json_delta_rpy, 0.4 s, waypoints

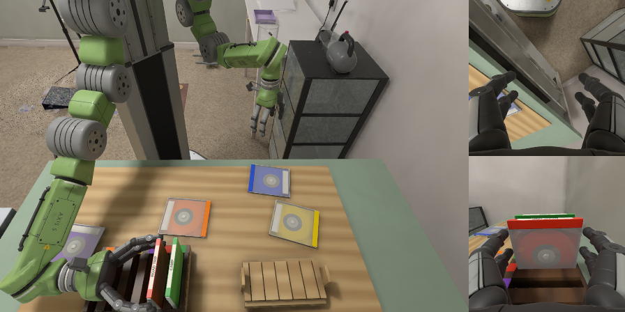R 513 -478 103, 76 65 0, 65 -76 0, 118, tips 18 -69 146, 18 66 146, -18 66 147, -18 -69 146. L 423 118 85, 10 1 -99, 0 100 1, 100, tips 18 59 147, 18 -58 147, -18 -59 147, -18 59 147. Base. Camera 729 -508 662, -39 54 -75, 79 61 4

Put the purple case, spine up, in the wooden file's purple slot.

{"right": {"position": {"x": -0.1, "y": 0.1, "z": 0.5}, "grip": 1.00, "thumb": {"thumb_x": 0.0, "thumb_y": -2.9, "thumb_z": -0.1}, "index": {"index_x": 0.0, "index_y": 6.0, "index_z": 0.0}, "middle": {"middle_x": 0.0, "middle_y": 6.1, "middle_z": 0.0}, "ring": {"ring_x": 0.0, "ring_y": -3.1, "ring_z": 1.0}}, "left": {"position": {"x": -0.3, "y": 0.3, "z": 0.2}, "thumb": {"thumb_x": 0.0, "thumb_y": 0.2, "thumb_z": 0.0}, "index": {"index_x": 0.0, "index_y": 0.0, "index_z": -0.1}, "middle": {"middle_x": 0.0, "middle_y": 0.2, "middle_z": 0.0}, "ring": {"ring_x": 0.0, "ring_y": -0.3, "ring_z": 0.1}}}
